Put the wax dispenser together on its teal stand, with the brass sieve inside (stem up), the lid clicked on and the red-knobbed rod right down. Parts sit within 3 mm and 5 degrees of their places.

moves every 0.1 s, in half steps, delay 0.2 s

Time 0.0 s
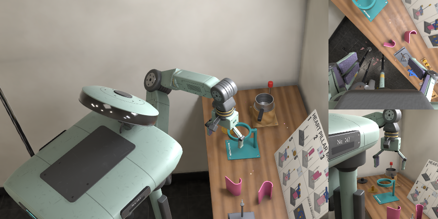C543 R521805525500600500575500433120e460776583

hold
B505500500
B518500500
B534500500
B546500500
B551500500
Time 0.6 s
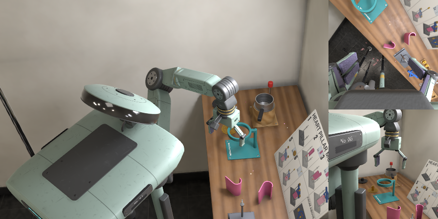C543 R524805528500600501575500433120e462776585

B547500500
B534500500
B518500500
hold
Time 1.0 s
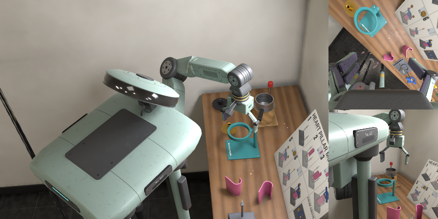C543 R538806544500600500575500433120e476776601

hold
hold
hold
hold
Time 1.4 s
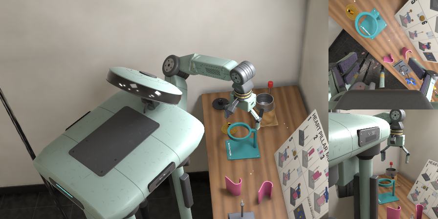C543 R540805546500600500575500433120e479776604

hold
R512512527500500500484
R526524554
R535532575
R540536586e488536517
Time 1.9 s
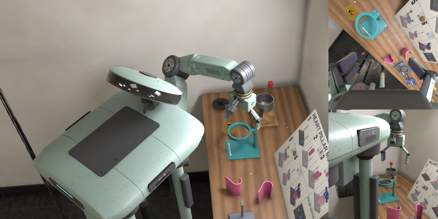C543 R541806548500600500574500433119e478778605

R541540591e475512507
R543540594e481510505
R543540594e495524509
R544540591e502526509
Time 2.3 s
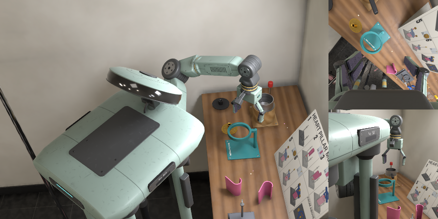C543 R549814566499600499574500433104e476784608

R545540593e498502501
R545540595e503500500
R543540594e514514504
R544540591
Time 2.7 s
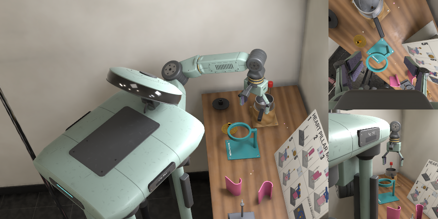C543 R557822583499600499574500433104e476788610

R545540595
R542538592
R537534576
R528526557
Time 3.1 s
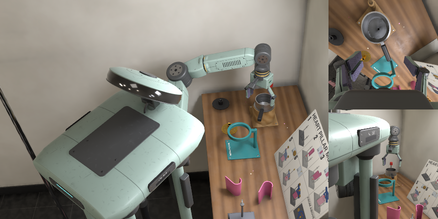C543 R567831604499600499575500433104e481792611

R515512531
hold
hold
hold
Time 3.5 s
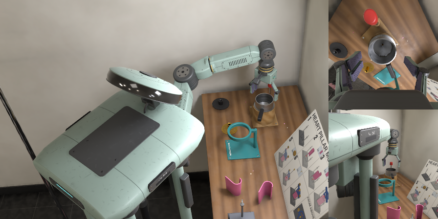C543 R574838619499600499574500433104e486796611

hold
hold
R501522504
R501544507
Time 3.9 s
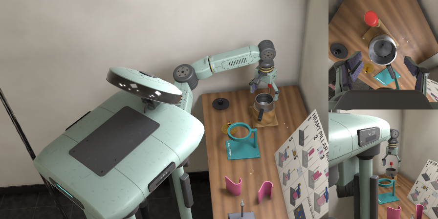C543 R574838619500600500575500433104e486796611

R501558507
R501552502499500498472
R500534500
R500514500500500500500
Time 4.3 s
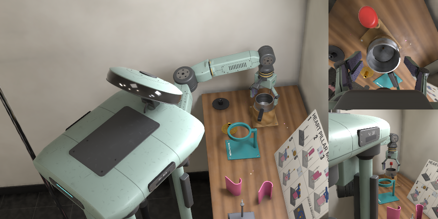C543 R574847620500600500575500433104e486800612

hold
hold
hold
R500472500
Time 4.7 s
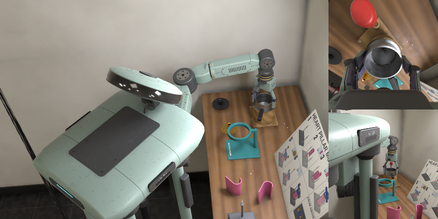C543 R574850620500600500575500433083e485802613

R499444498
R498420494500498500500
R490410488500496500504
R477416469500494500500
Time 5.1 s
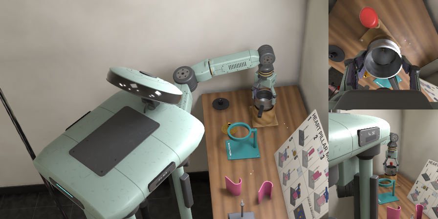C543 R574842620500600500575500433083e486799612

R462426451500490500500
R454436437500488500500
R449448431498486501500
R443458425498484501500
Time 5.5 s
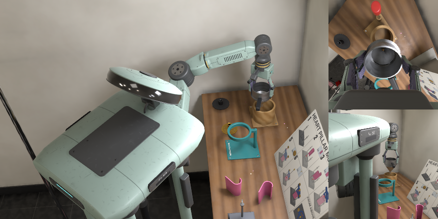C543 R568825612501600501579500438083e482790610

R442466423498484501500
R440476420498484501500
R440488420497484503500
R440508420497484503500e450484489
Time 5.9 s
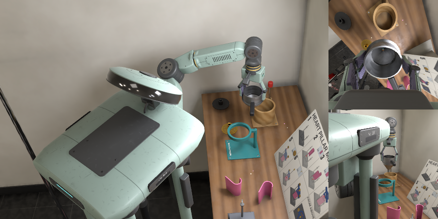C543 R557817598501600501585500447083e472783608

R443526425498484501500
R454552437497486500500
R468572454497490500500
R481570474498492501500
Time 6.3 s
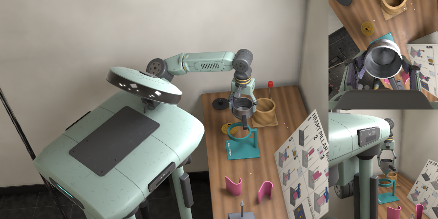C543 R543819579500600501591500459083e461780606

R491558489
R497532497
hold
hold
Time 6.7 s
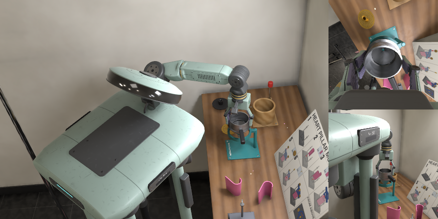C543 R539833574500600500593500463083e457785607

hold
R500512500
R501526502
R501532502
R500528500500502500500
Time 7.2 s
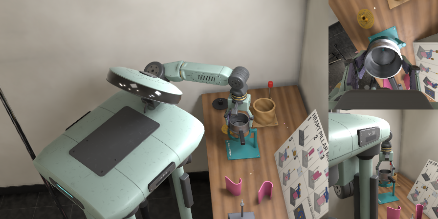C543 R539835574500600500593500463083e456786608

R499518498
R501514502500500500510
R503512503500500500509
R501506502
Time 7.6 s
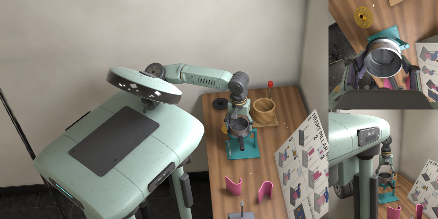C543 R539840574500600500592500462083e457788609

hold
hold
hold
R500474500
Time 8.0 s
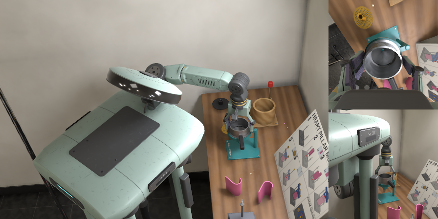C543 R540841574500600500592500462092e457789609

R498446501500500500460
R499428508500502500460
R495424519498504501460e493472488
R488442546498506501460
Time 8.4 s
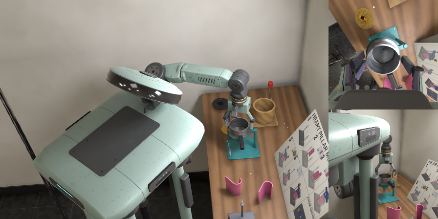C543 R539836574500600500592500462091e456787608

R483468571500508500463
R483506584500510500500
R483534586500512500500
R484556575500514500500e464530501
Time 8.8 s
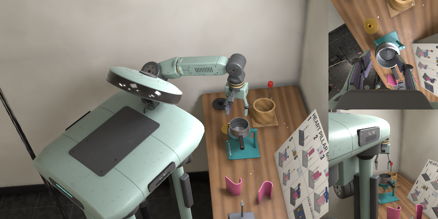C543 R538823581500600500591500459063e453785607

R485572564502514499500e464516494
R487582550503514500500e472528500
R490590539503514500500
R494594528502512499500
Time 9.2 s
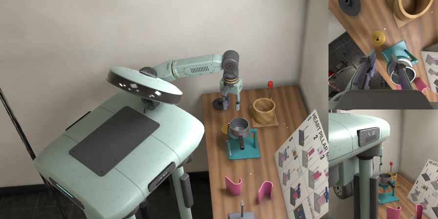C543 R534834600500600499586499449040e446792607

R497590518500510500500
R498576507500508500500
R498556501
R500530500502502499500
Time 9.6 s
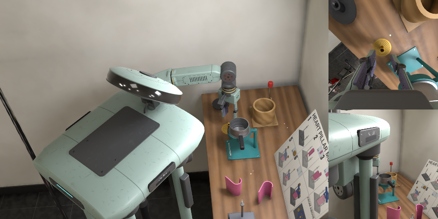C543 R532852607500600499582499442040e443803609

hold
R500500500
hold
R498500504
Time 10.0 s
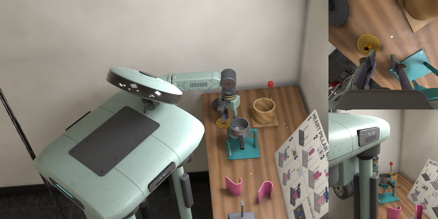C543 R532862607500600500580499439040e442807610

R491496515
R483492530
R473490543
R469492551
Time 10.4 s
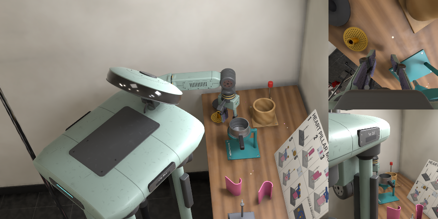C543 R532861609500600500580499439040e441807609

R473504543
R483514527
R491510515
hold
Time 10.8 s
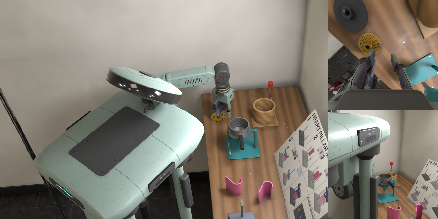C543 R526860618501600499580499440040e436807607

hold
R500500500
R498500504
R490492519500496500500
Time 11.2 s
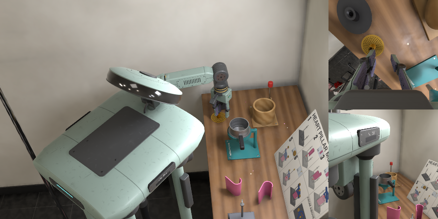C543 R525862620501600500580499440040e435808607

R482486535500494500500
R480496539500494500500
R484512531500494500500
R491512518
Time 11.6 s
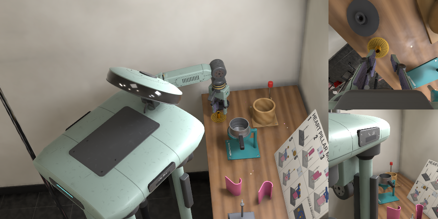C543 R522860625501600500581499442040e434808607

hold
hold
hold
R500518500
R500534500
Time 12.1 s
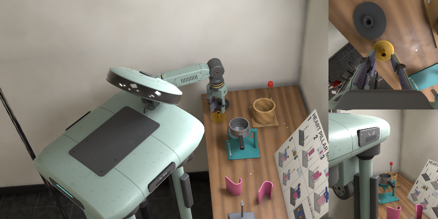C543 R520862629501600500583499444040e433809606

R499540498
R500534500500500500472
R502524499
R502510499
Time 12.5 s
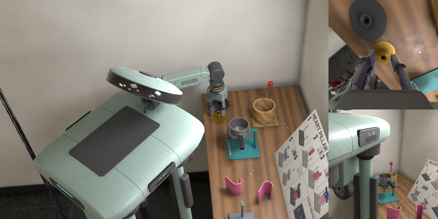C543 R520868629500600500583499444040e433811606

hold
hold
hold
R500472500
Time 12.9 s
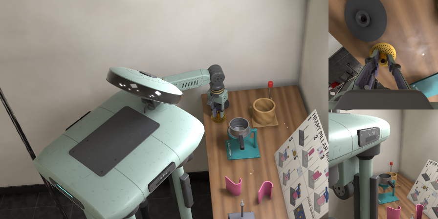C543 R521871629500600500583499444018e433813607

R500440497
R502416493
R504404486
R509402477
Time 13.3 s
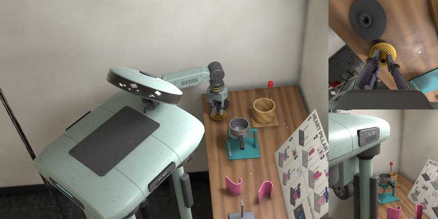C543 R521864628501600500583499444017e433810606

R513402466
R518412452
R520420439
R527430426
